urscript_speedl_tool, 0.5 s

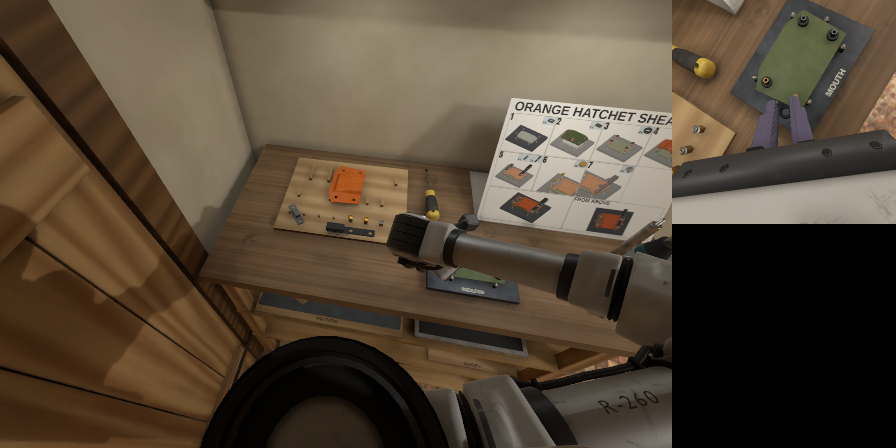R 234 568 342, 52 79 31, 52 -2 -85, 15. Base. Camera 640, 0 79 61, 100 0 0

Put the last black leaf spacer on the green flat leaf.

speedl(in_tool([0.001, 0.022, 0.019, -0.01, 0.02, 0.04]), a=5)
rq_move(255)
set_base([0.000, 0.000, 0.000])
